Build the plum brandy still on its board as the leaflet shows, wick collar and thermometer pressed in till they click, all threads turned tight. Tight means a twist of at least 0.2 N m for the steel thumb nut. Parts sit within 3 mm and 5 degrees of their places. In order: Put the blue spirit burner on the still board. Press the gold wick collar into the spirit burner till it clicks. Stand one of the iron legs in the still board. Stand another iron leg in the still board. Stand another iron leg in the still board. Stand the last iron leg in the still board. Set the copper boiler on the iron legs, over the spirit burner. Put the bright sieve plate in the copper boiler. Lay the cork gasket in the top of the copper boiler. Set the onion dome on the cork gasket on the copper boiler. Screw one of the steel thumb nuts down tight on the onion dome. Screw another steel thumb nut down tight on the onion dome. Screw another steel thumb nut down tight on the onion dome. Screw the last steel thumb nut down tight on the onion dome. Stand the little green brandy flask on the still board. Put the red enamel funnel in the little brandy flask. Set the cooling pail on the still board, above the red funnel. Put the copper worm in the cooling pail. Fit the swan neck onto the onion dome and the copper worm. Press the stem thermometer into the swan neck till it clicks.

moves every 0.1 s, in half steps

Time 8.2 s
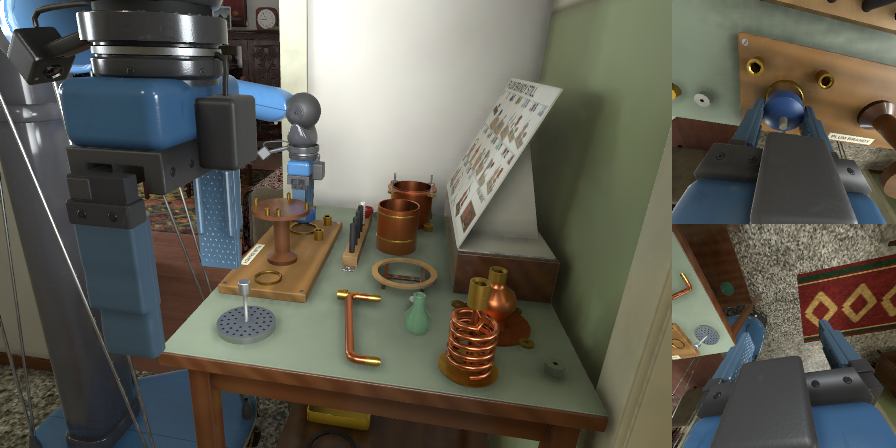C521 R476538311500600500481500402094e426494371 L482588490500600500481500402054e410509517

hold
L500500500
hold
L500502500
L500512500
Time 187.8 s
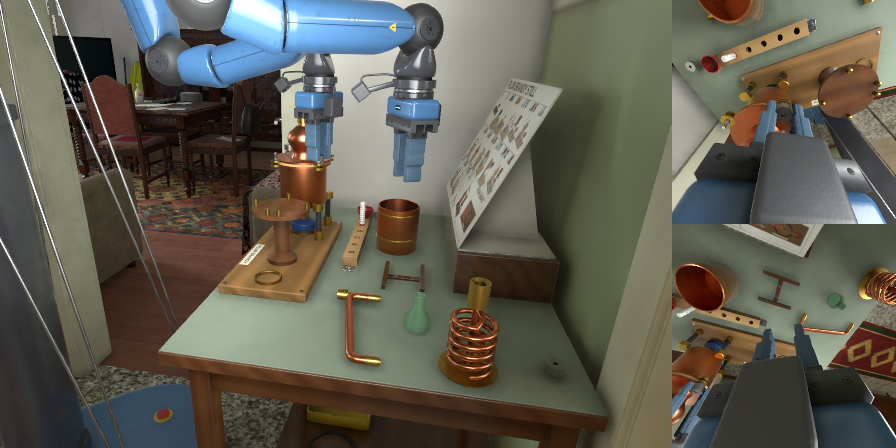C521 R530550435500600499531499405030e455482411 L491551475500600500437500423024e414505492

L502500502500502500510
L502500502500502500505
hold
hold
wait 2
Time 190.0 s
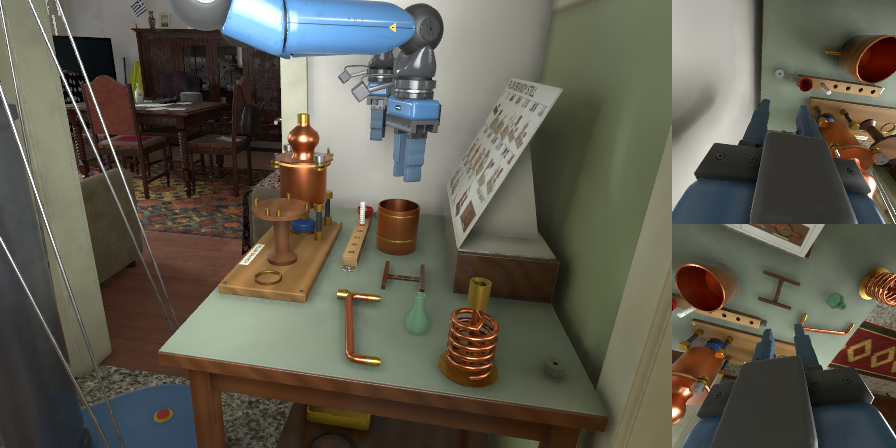C521 R530550435500600499531499405030e455482411 L526549526499600499478499402040e448485511

L500528512502494498500
L500512502
hold
L498498500500500500500
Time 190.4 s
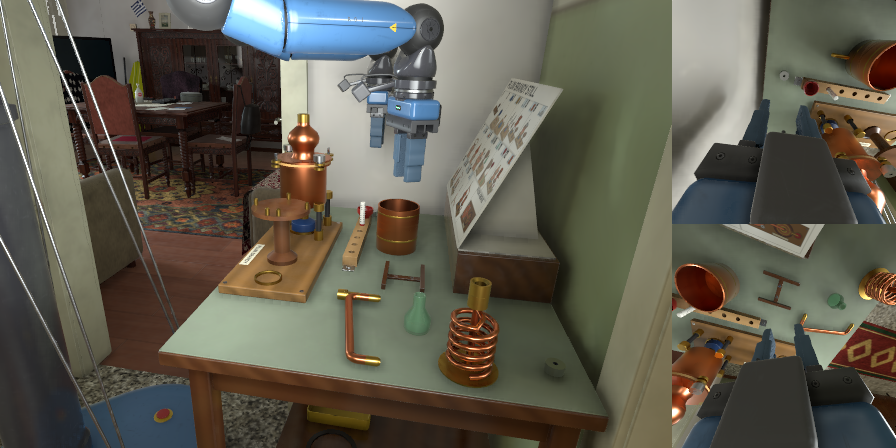C521 R530550435500600499531499405030e455482411 L526553528500600500481500402040e448485511

hold
R500502500 L500502500
R500512500e498514500 L500512500e500512500
R500526500e498530500 L500526498e500528500
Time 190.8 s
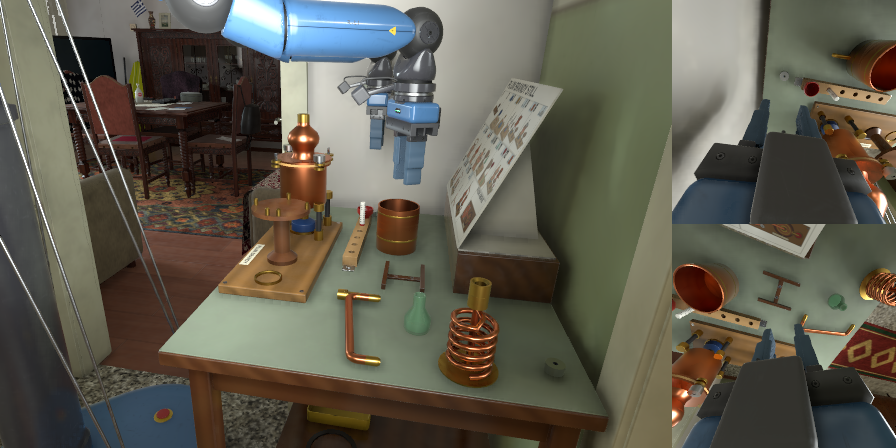C521 R530552435500600499531499405030e455483411 L526555528500600500481500402040e448485511

R498538500e498542500 L498538498e500540500
R500546500e500542500 L500548500e500540500
R500550500e500542500 L500552500e502540500
R500548500e500542500 L500546500e502540500
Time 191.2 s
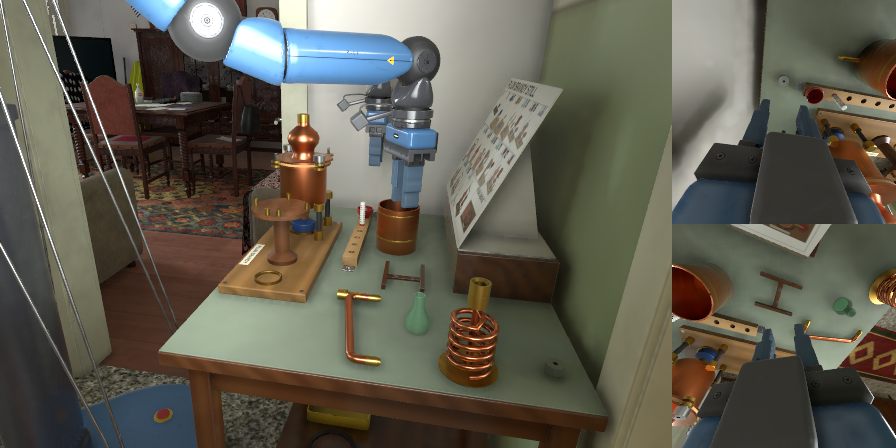C521 R530563435500600499531499405030e455492411 L526566528500600500481500402040e448494511

R500542500e500542500 L500540500e500542500
R500538500e498542500 L500538500e500542500
R500540500e498542500 L498542500e500542500
R500542500e498542500 L498542500e500542500
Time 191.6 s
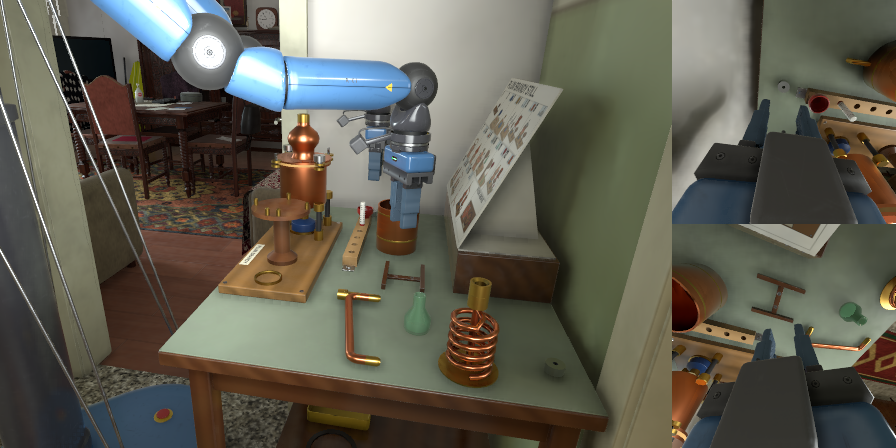C521 R530572435500600499531499405030e455501411 L526575528500600500481500402040e448504511

R500540500e498542500 L500540500e500542500
R500540500e498544500 L500538500e500542500
R498540500e498544500 L500540500e500542500
R498540500e498544500 L500540500e500542500
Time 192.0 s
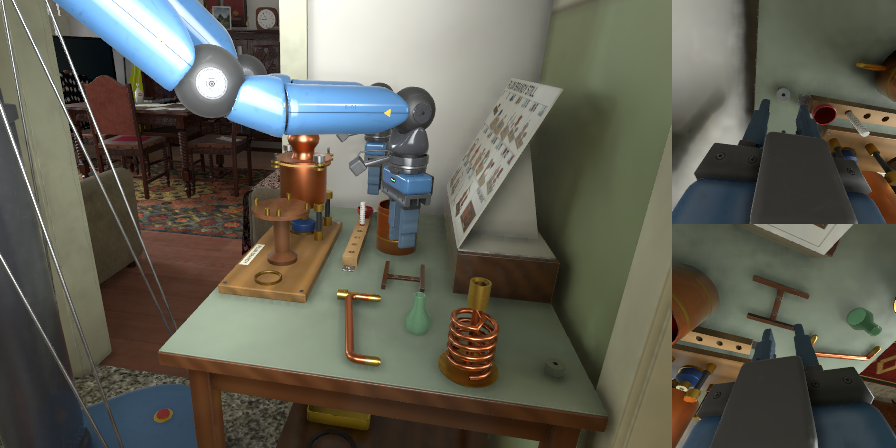C521 R530581435500600499531499405030e455510411 L526584528500600500481500402040e448513511

R500532500e498544500 L500532500e498542500
R500520500e498534500 L500518500e498534500
R500506500 L498506500
hold
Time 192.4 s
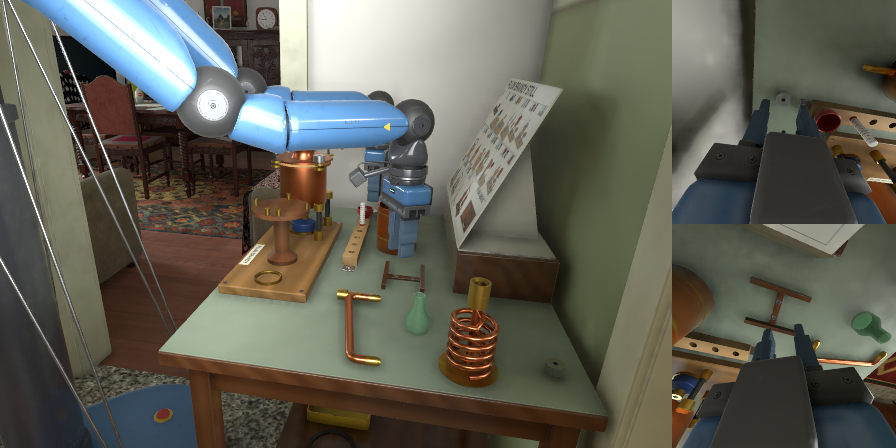C521 R531585435500600499531499405030e455517411 L526588528500600500481500402040e448520511

hold
hold
hold
L500526502
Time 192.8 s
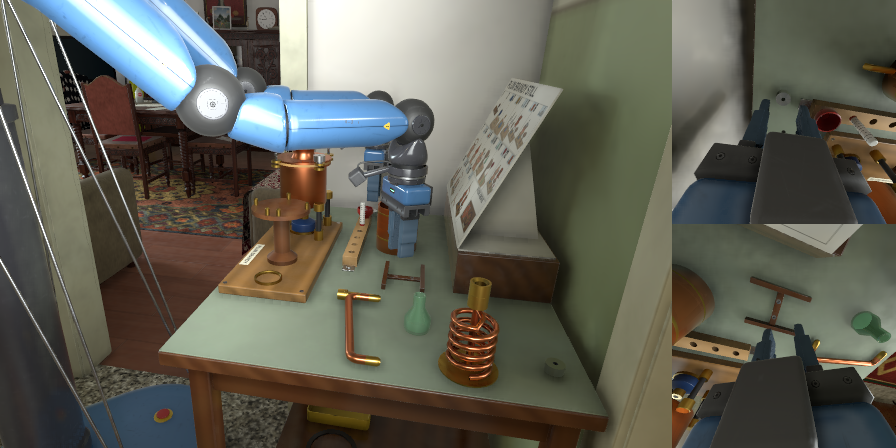C521 R530585435500600499531499405030e455517411 L526588528500600500481500402040e448520511

L500548502
L500550500
L500540500
L500522500
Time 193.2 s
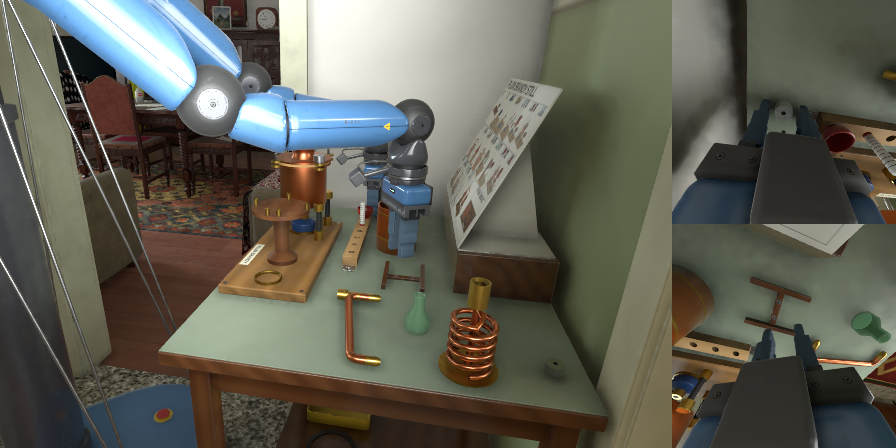C521 R530585435500600499531499405030e455517411 L526599528500600500481500402040e451517512

hold
hold
L498500500500500500460
hold
hold
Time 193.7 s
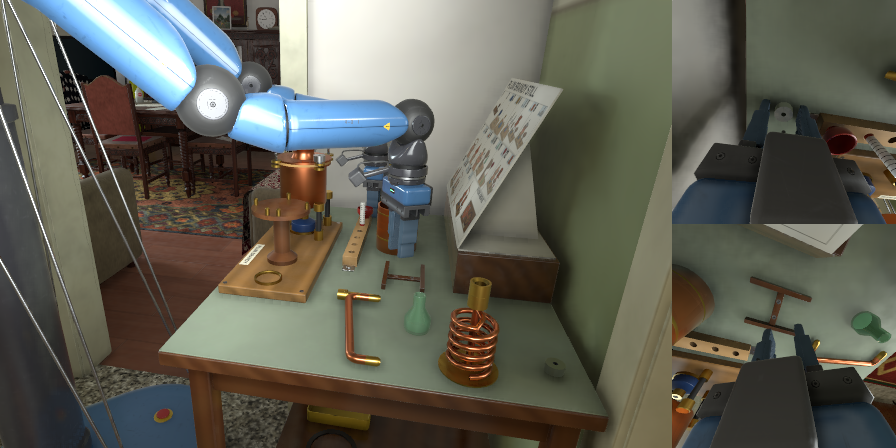C521 R530585435500600499531499405030e455517411 L526599528500600500481500402033e451517512

hold
hold
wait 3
R500496500 L500496500
R500486500e498488500 L500486500e500486500
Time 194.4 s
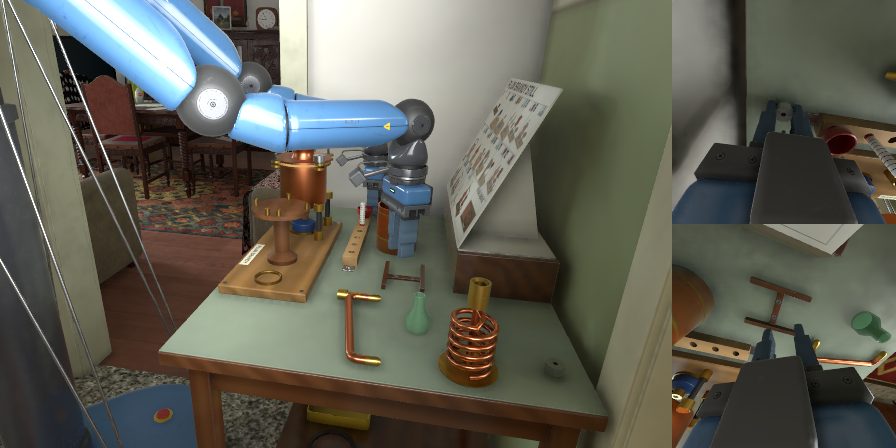C521 R530585435500600499531499405030e455517411 L526599528500600500481500402024e451517512

R500474500e498474500 L500474500e502470500
R498462500e498464500 L500460500e500462500
R498452500e498464498 L498450500e496464499
R498450500e498462500 L498450500e496464499
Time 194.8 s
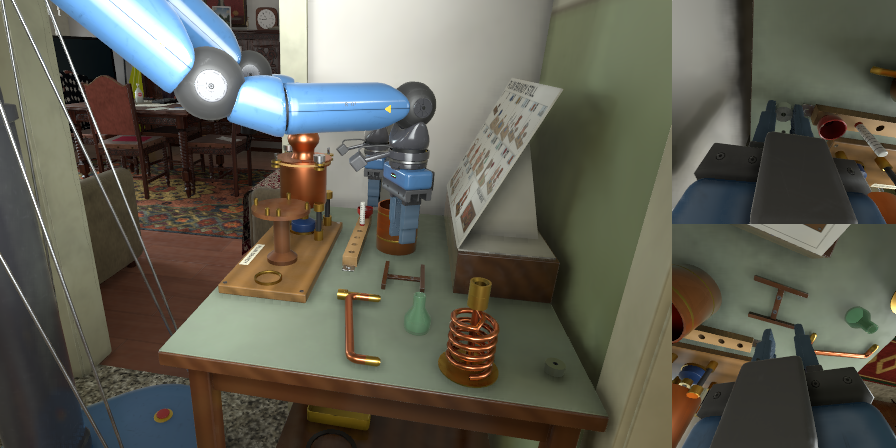C521 R530577435500600499531499405030e455510411 L526590528500600500481500402024e451510512

R498456500e498462500 L498458500e498462500
R500462500e498462500 L500462500e500460500
R500464500e500462500 L500464500e500460500
R500462500e500462500 L500462500e500460500
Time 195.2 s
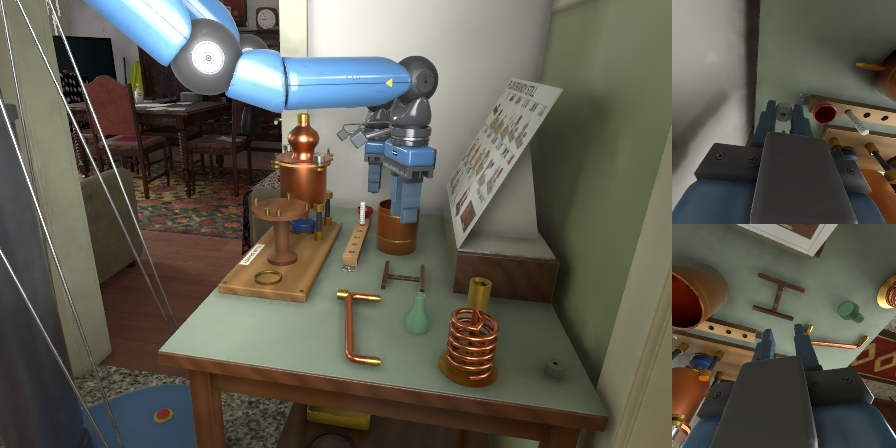C521 R530567435500600499531499405030e455501411 L526581528500600500481500402024e450502512

R500462500e500462500 L498460500e500462500
R500462500e500462500 L498460500e500462500
R498462500e498462500 L498462500e500460500
R498458500e498462498 L500460500e500460500
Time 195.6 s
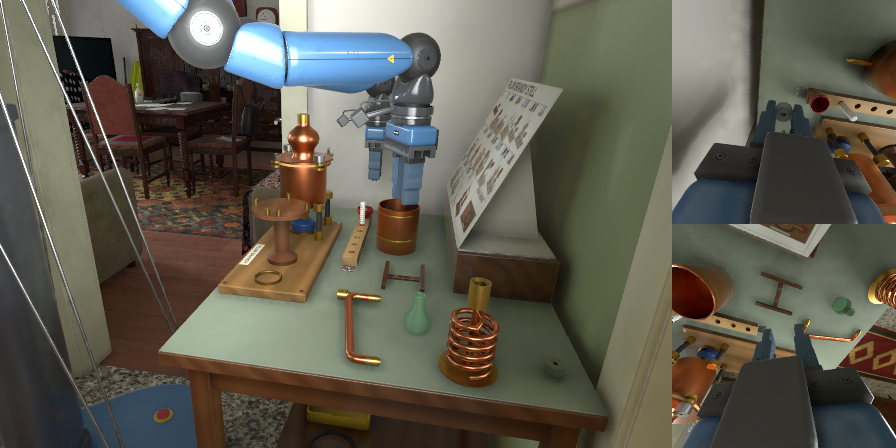C521 R530559435500600499531499405030e455493411 L526573528500600500481500402024e450493512

R500460500e500462500 L500460500e500460500
R500464500e500462500 L500460500e500460500
R500468500e500460500 L500466500e502458500
R500478500e500464500 L500478500e506458501
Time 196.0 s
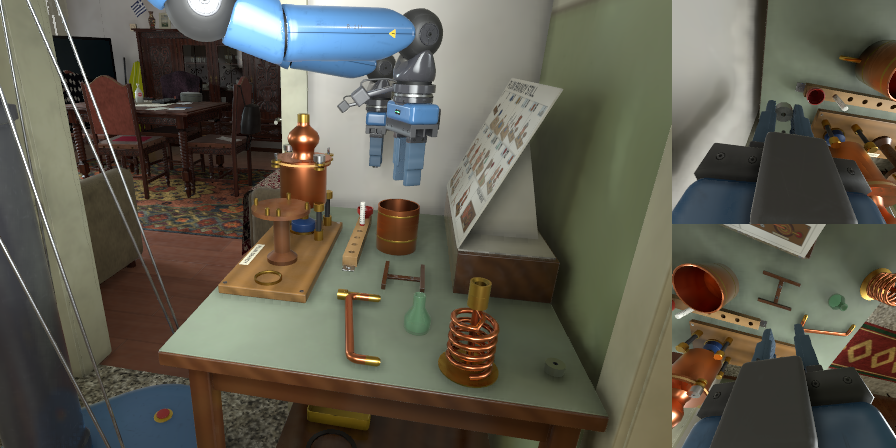C521 R530551435500600499531499405030e455484411 L526565528500600500481500402024e450484512

R500490500e500482500 Le504478501
Re498496498
L500498500
hold
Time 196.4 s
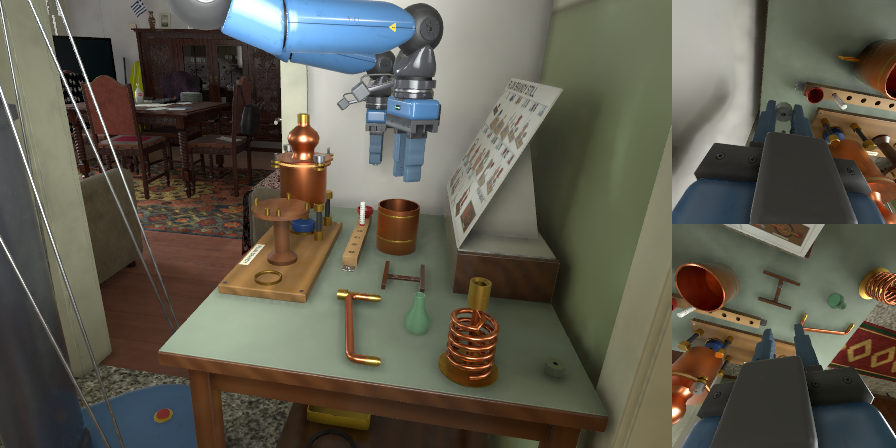C521 R530550435500600499531499405030e455482411 L526564528500600500481500402024e451482512

hold
L498484498501488494500
L497470493502476486500
L490462486501468480500
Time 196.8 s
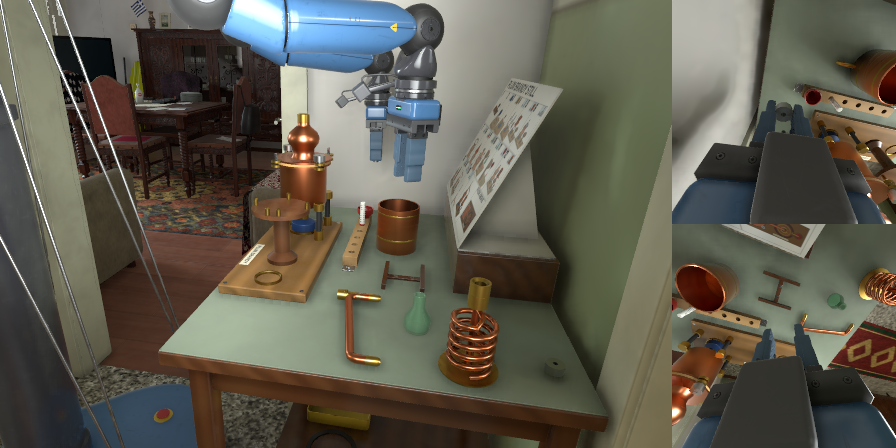C521 R531550435499600499531499405030e455482411 L526561528505600501490501401024e446487511

L481458477500460476500
L469456465496450475500
L456456453491440476500
L444462441486430484500
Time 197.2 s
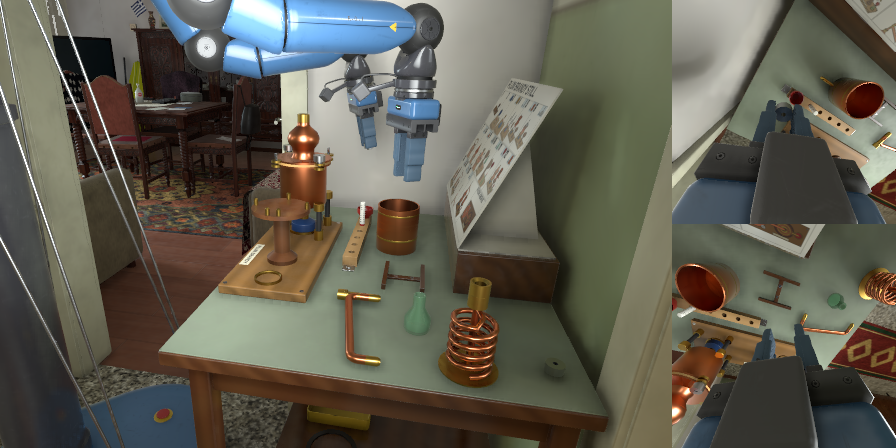C521 R530550435500600499531499405030e455482411 L519551520522597503527497404024e428500505

L433468432481426495500
L433474433480430509500
L436482440483436520500
L443488447486444524500
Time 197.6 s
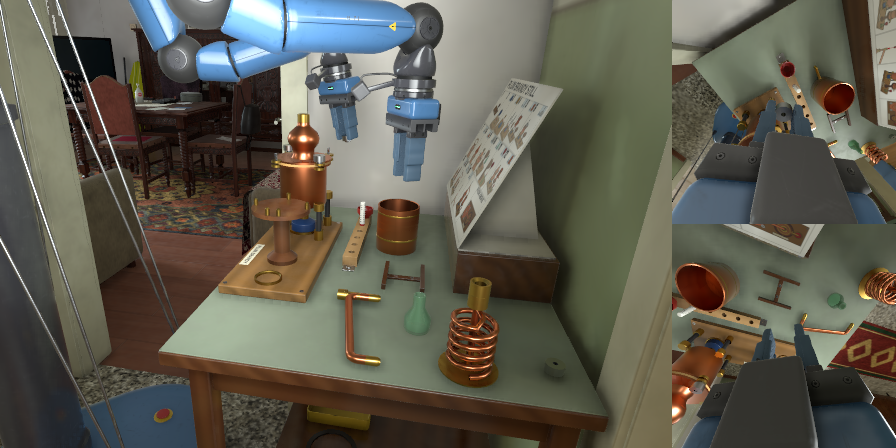C521 R530550435500600499531499405030e455482411 L505545507517598502571489431024e417504500

R500500500 L452492456490452525500
L463492466495464521500
L473494476498476516500
L486496488499486510500
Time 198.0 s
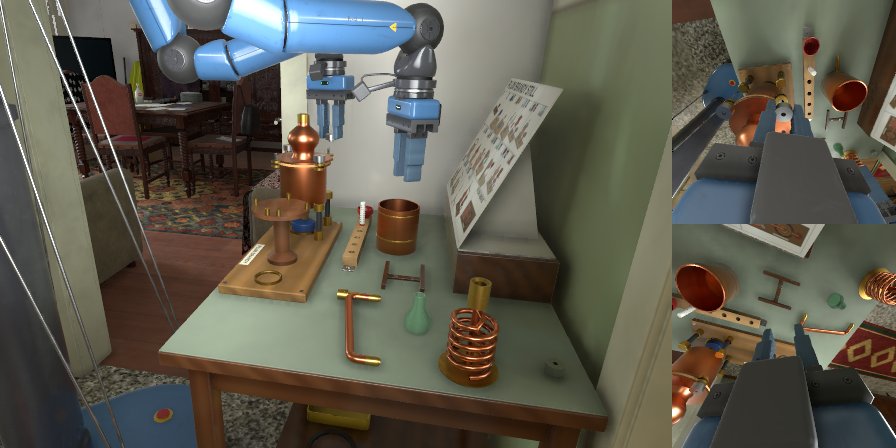C521 R530550435500600499531499405030e455482411 L497544499502600500589498454024e418504498

hold
hold
L498510500
L498522502
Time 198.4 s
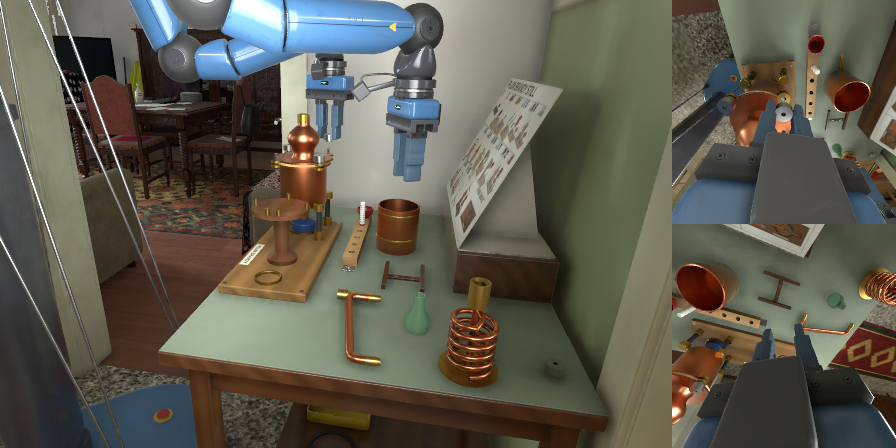C521 R530550435500600499531499405030e455482411 L496545498500600500590500456024e418504498

L498524502
L498520500
L500518500
L500516500
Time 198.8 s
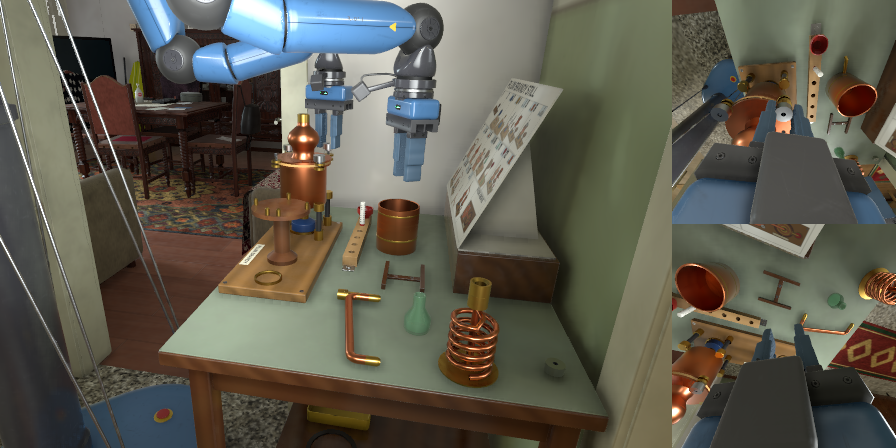C521 R530550435500600499531499405030e455482411 L496550499500600500590500456024e417504498

L500510500
hold
hold
hold
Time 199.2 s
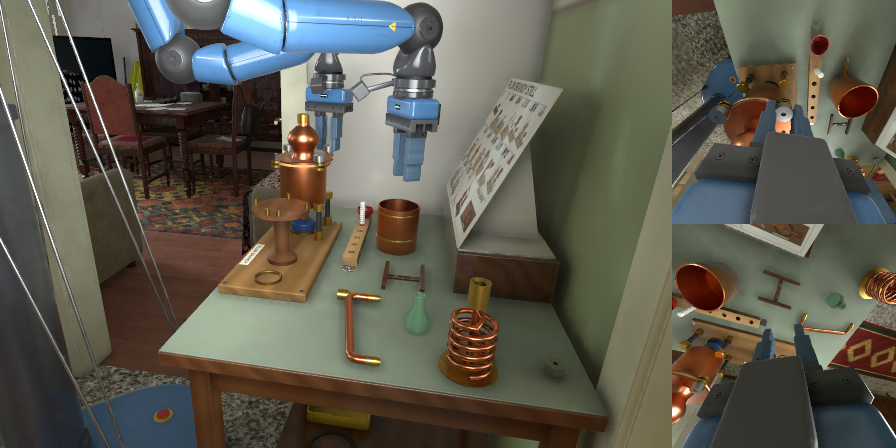C521 R530550435500600499531499405030e455482411 L496551499500600500590500456024e417504498

L500504500500544500500
L500502500500588500500
L500502500500604500500
L500502500500606500500
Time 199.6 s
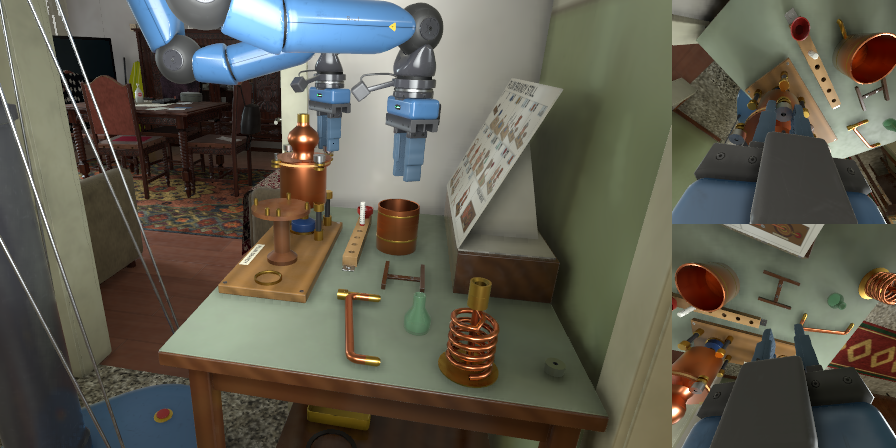C521 R530550435500600499531499405030e455482411 L496551499500600500548500412024e417504498

L500502500500606500500
L498502500500608500500
L498502500500608500500
L500502500500606500500
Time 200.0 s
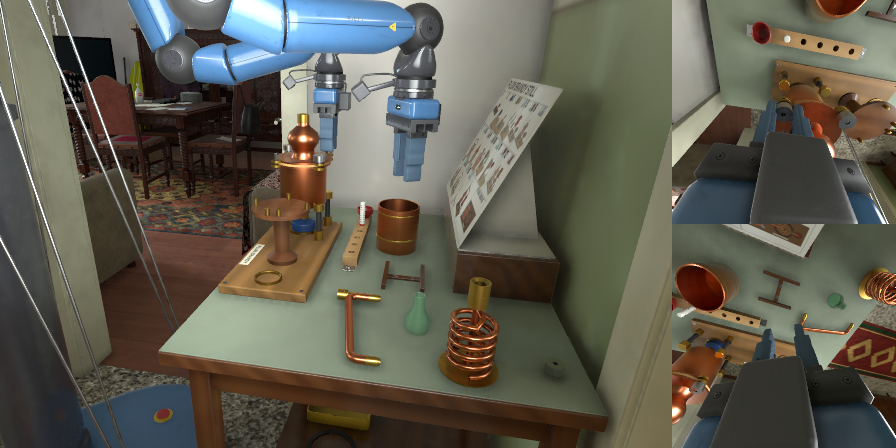C521 R530550435500600499531499405030e455482411 L496551499500600500470500405024e417504498

L500502500500606500500
L500502500500606500500
L500502500500606500500
L500502500500608500500
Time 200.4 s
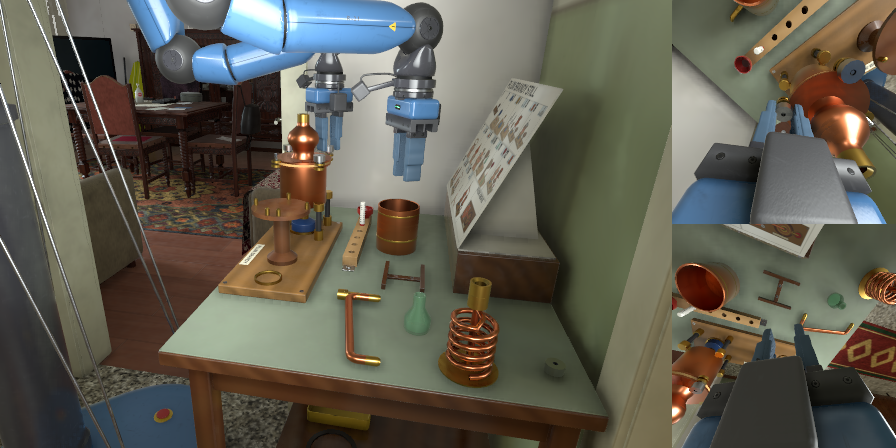C521 R530550435500600499531499405030e455482411 L496551499500600500411500455024e417504498

L500502500500608500500
L500502500500606500500
L500502500500606500500
L500502500500606500500
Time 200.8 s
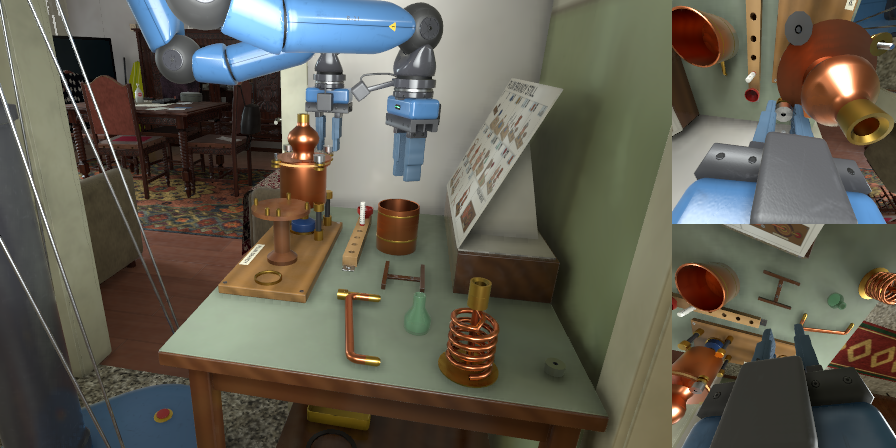C521 R530550435500600499531499405030e455482411 L496551499500600500405500532024e417504498

L500502500500606500500
L500502500500606500500
L500502500500606500500
L500502500500600500500
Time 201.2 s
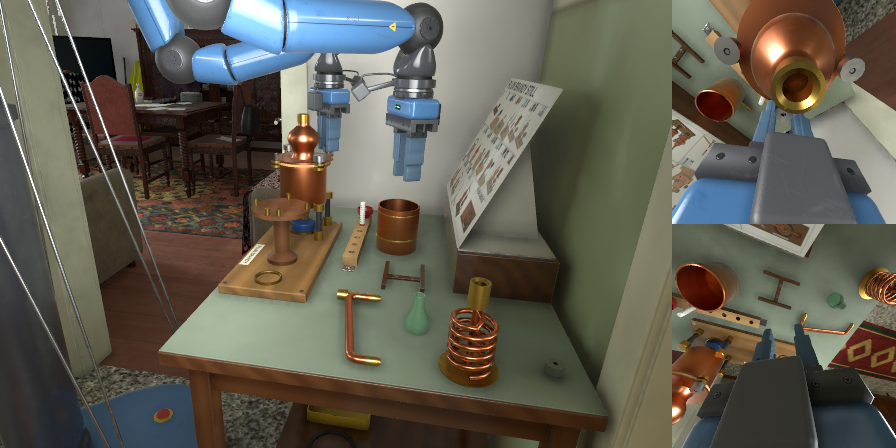C521 R530550435500600499531499405030e455482411 L496551499500600500456500590024e417504498

L500502500500562500500
L500502500500522500500
L500502500500506500500
hold
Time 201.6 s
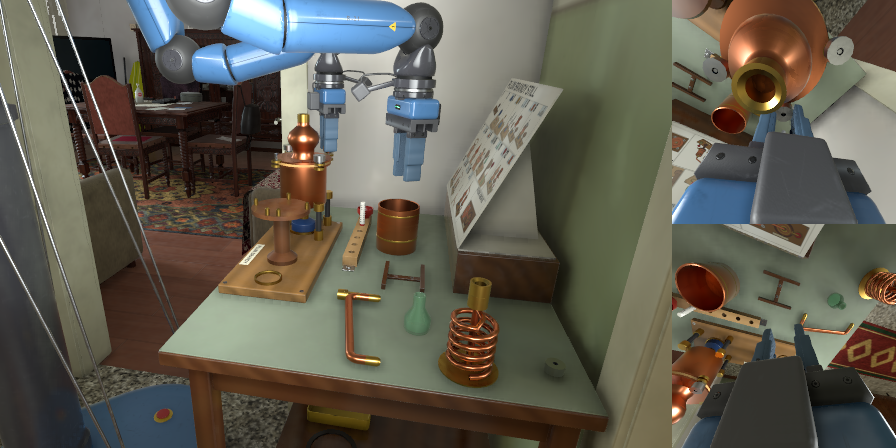C521 R530550435500600499531499405030e455482411 L496551499500600500474500596024e417504498

hold
L500502500500500500510
L500502500500500500505
hold
hold
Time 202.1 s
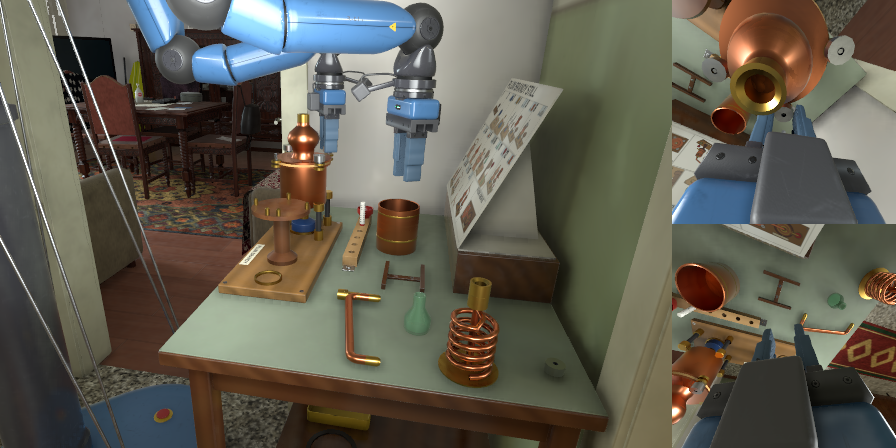C521 R530550435500600499531499405030e455482411 L496551499500600500474500596029e417505498

L500498500500492500500
L498496500497454504500
L498496500497414508500
L500498500499396510500
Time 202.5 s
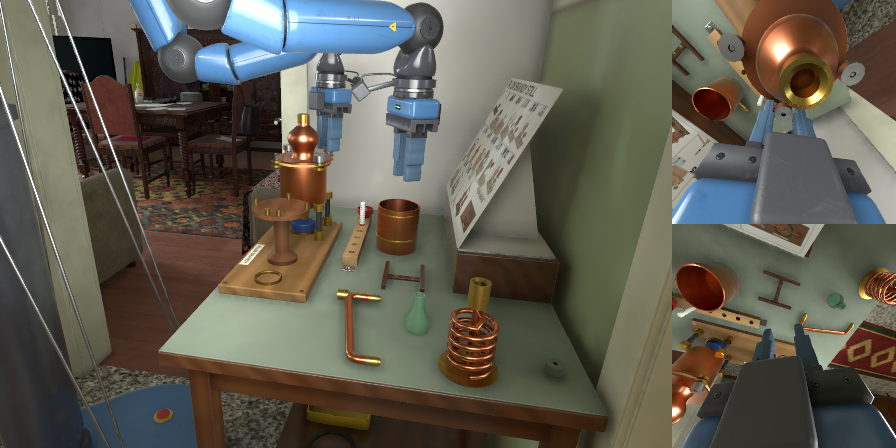C521 R530550435500600499531499405030e455482411 L496551498497600498435500576029e418504499

L500500500501392508500
L500500500503392505500
L500498500503392505500
L498498500505392505500
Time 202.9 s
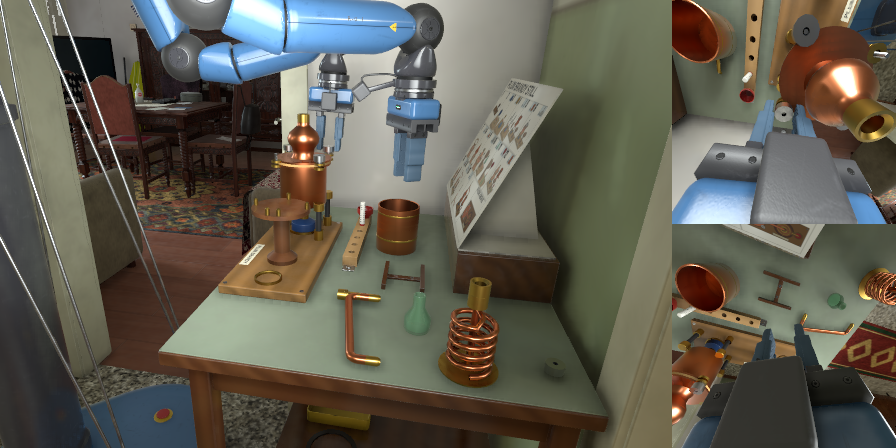C521 R530550435500600499531499405030e455482411 L496551499495600496400495505029e420503499

L498498500506392503500
L500500500506392503500
L500500500505390505500
L500500500505390505500
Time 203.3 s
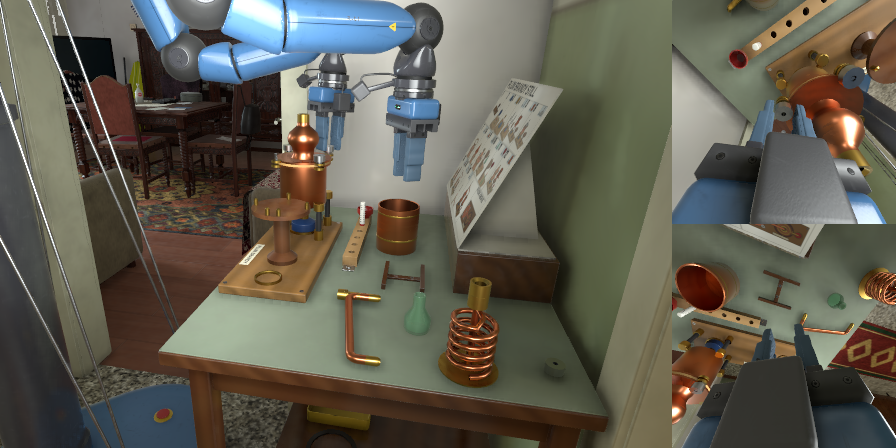C521 R530550435500600499531499405030e455482411 L496551499495600496429494430029e420503499

L500500500506392503500
L500500500506392503500
L498498500505392505500
L498498500505392505500
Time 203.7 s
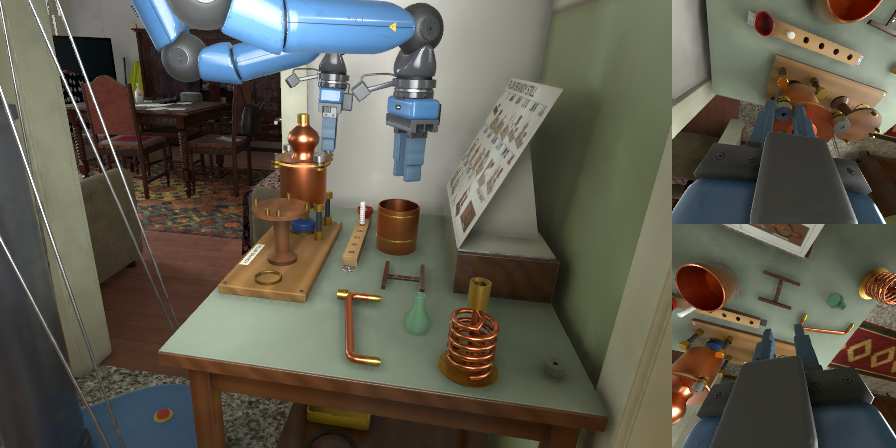C521 R530550435500600499531499405030e455482411 L496550499495600497504497400029e420503499

L500500500506392503500
L500500500506392503500
L500500500506392503500
L500498500506392503500
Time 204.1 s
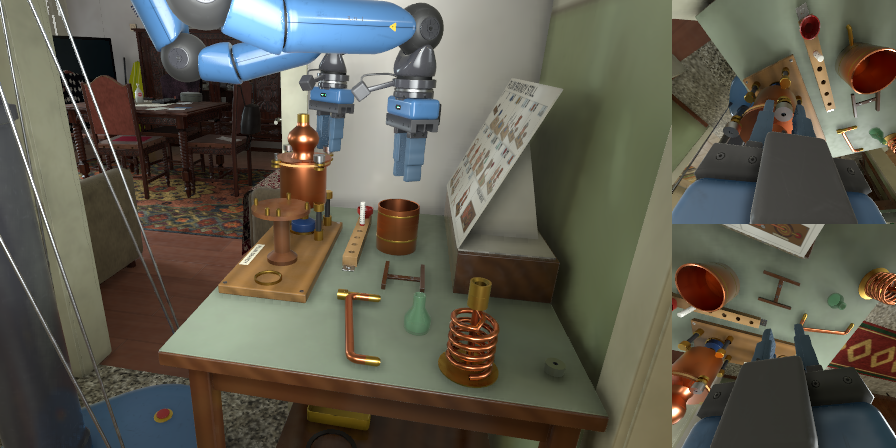C521 R530550435500600499531499405030e455482411 L496551499495600497576502435029e420503499

L498498500505392505500
L498500500503392505500
L500500500506392503500
L500500500506392503500
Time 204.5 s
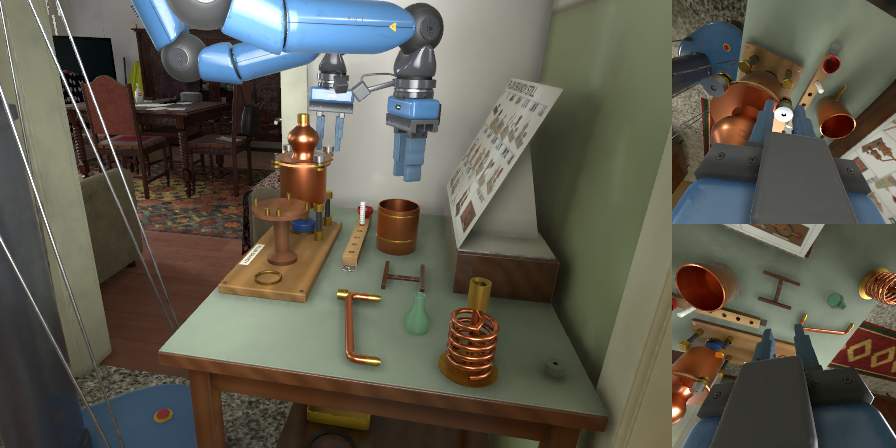C521 R530550435500600499531499405030e455482411 L496551499495600497599505511029e420503499

L500498500506392503500
L500500500506392501500
L500500500506392499500
L500500500507392497500
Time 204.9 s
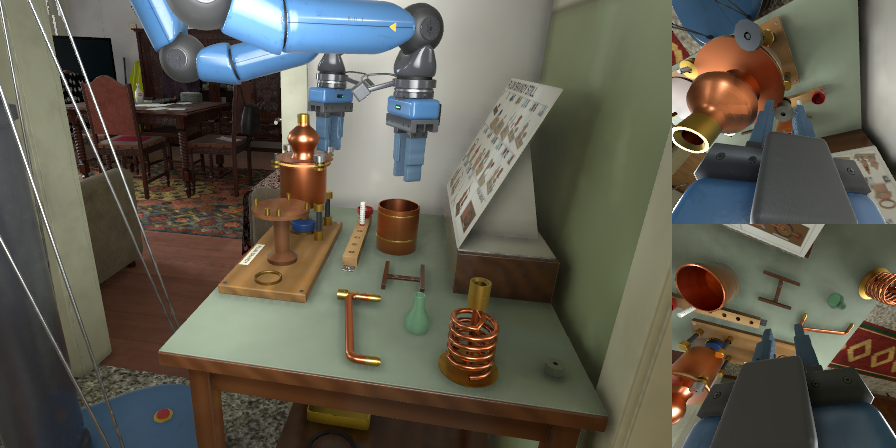C521 R530550435500600499531499405030e455482411 L496551499497600497560504580029e419504499

L498498500507398495500
L498500500505436497500
L500500498502478498500
hold
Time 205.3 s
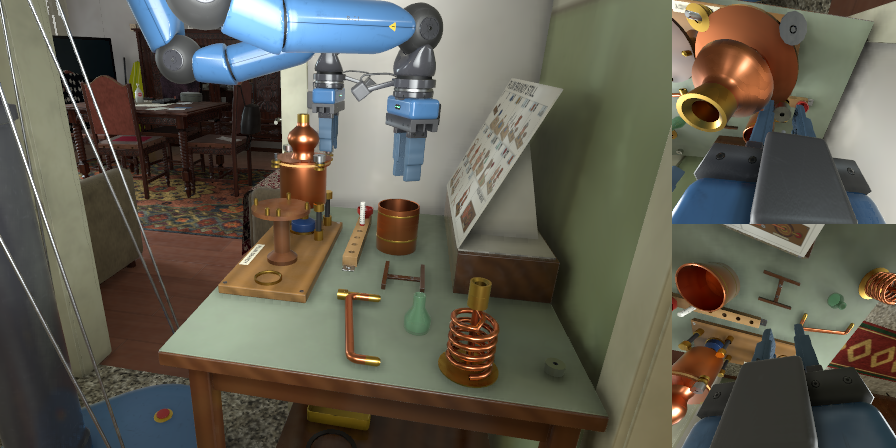C521 R530550435500600499531499405030e455482411 L496551499500600500525500597029e417504498

L500500498500500500471
hold
hold
hold
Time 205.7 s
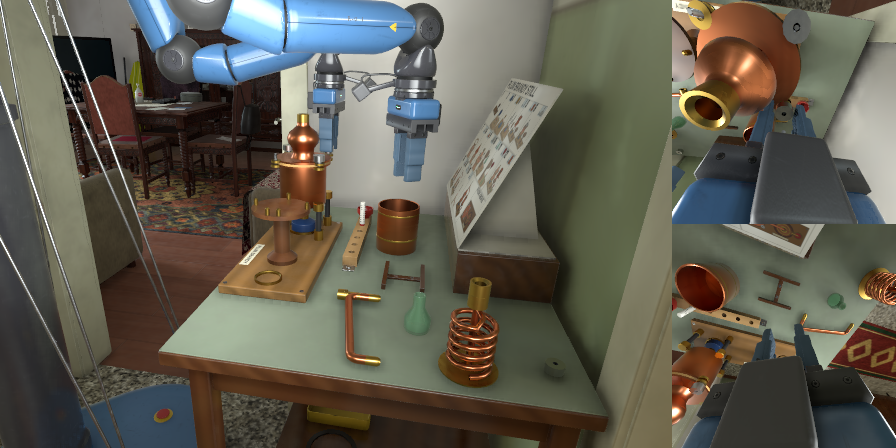C521 R530550435500600499531499405030e455482411 L496551498500600500525500597025e417504498

hold
hold
L500498500500508500500
L500500500500546500500
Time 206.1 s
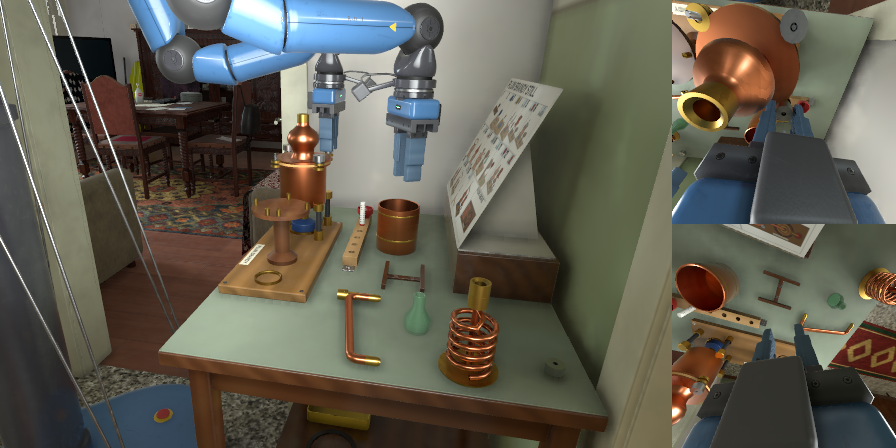C521 R530550435500600499531499405030e455482411 L496551499500600500532500595024e417504498

L500500500500586498500
L498500500500606498500
L500500500500608500500
L500500502500608500500
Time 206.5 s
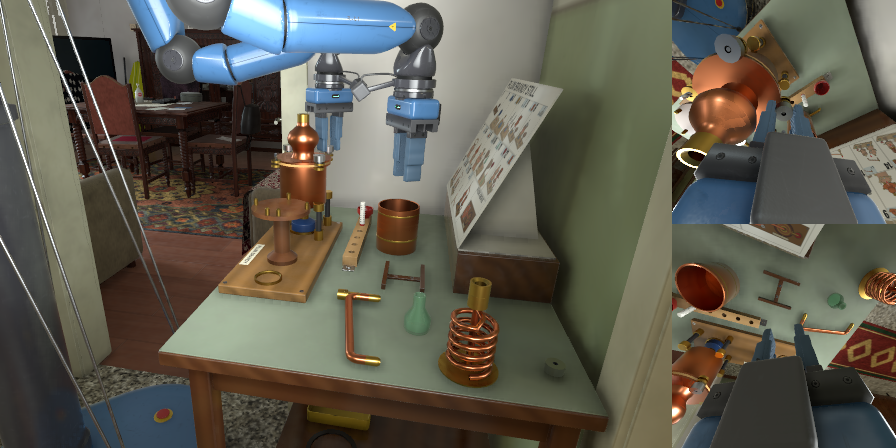C521 R530550435500600499531499405030e455482411 L496551498500600500589500545024e417504498

L500500502500608500500
L500500500500608500500
L500500500500610500500
L500500500500610498500
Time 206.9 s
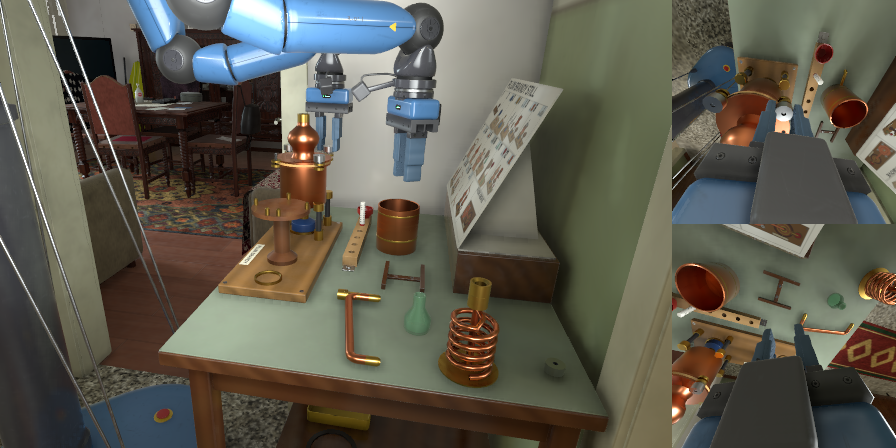C521 R530550435500600499531499405030e455482411 L496551499500600500594500465024e417504498

L500500500500608498500
L500500500500608500500
L500500500500608500500
L500500500500608500500
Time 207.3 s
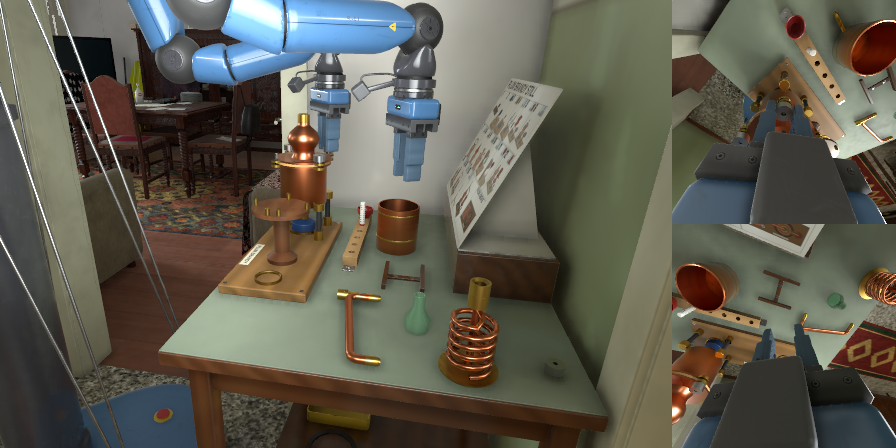C521 R530550435500600499531499405030e455482411 L496551499500600500538500408024e417504498

L500500500500610500500
L500500500500610500500
L500500500500608500500
L500500500500608500500
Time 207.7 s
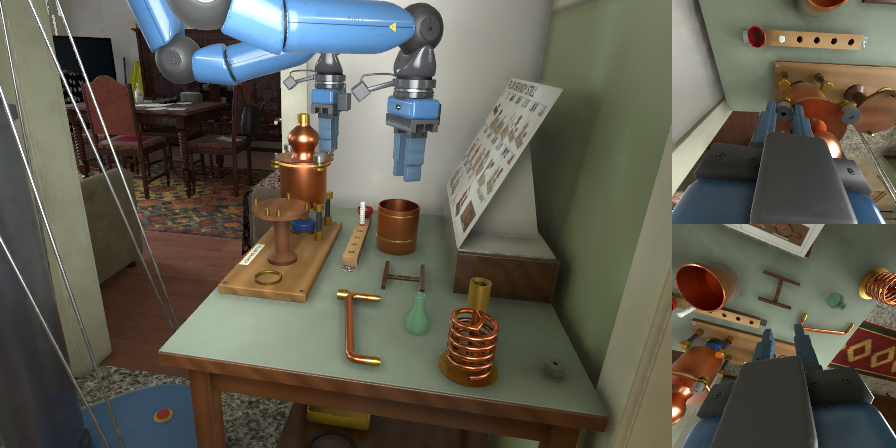C521 R530550435500600499531499405030e455482411 L496551499500600500458500409024e417504498

L500500500500608500500
L500500500500610500500
L498500500500610500500
L498500500500608500500
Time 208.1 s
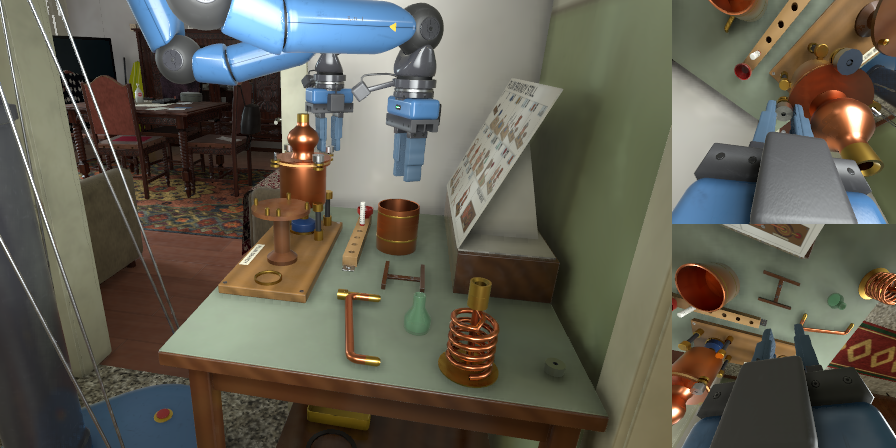C521 R530550435500600499531499405030e455482411 L496551499500600500405500469024e417504498

L500500500500608500500
L500500500500610500500
L500500500500610500500
L500500500500608500500
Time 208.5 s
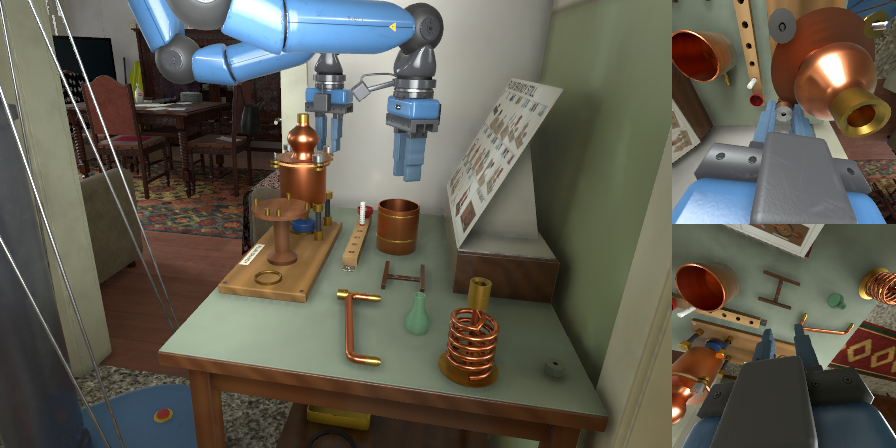C521 R530550435500600499531499405030e455482411 L496551498500600500413500549024e417504498

L500500500500608500500
L498500502500608500500
L498500502500600500500
L500500500500564500500
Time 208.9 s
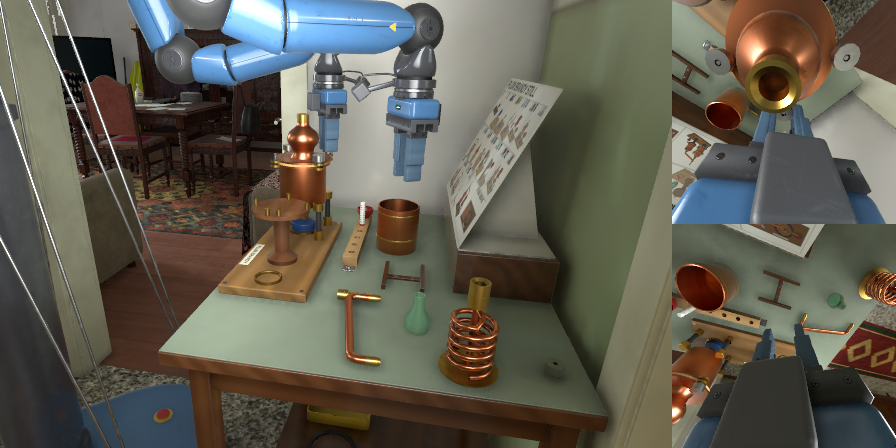C521 R530550435500600499531499405030e455482411 L496551499500600500470500595024e417505498

hold
hold
L498500500500500500500
L498500500500500500510
L500500500500500500505
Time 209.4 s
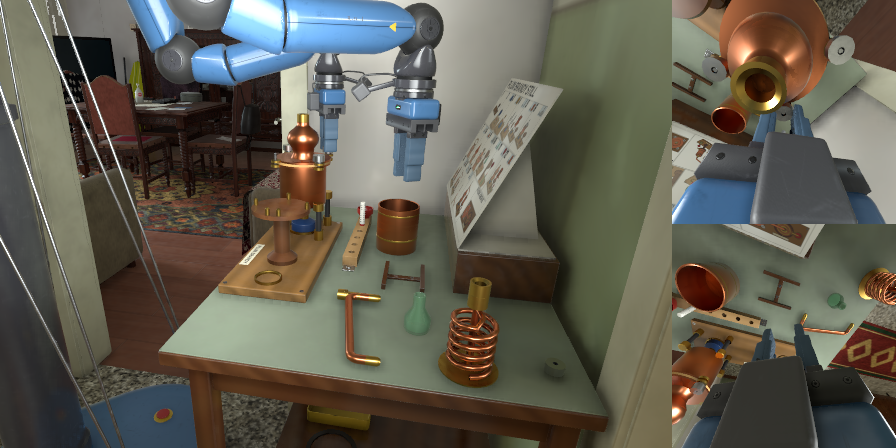C521 R530550435500600499531499405030e455482411 L496551499500600500474500596024e417505498

hold
hold
hold
hold
